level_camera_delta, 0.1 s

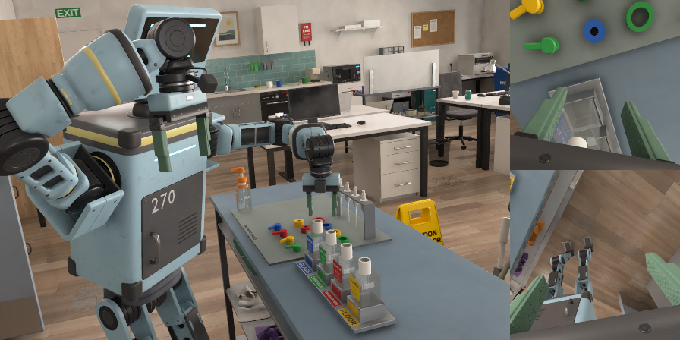R -143 180 826, 0 100 0, -49 0 -87, 110. L 169 509 1362, -1 100 0, 97 1 -23, 62. Base. Camera 1515, -2 25 97, 100 9 0

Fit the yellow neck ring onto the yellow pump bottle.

R500500499 L516522547500532499500 B500500500
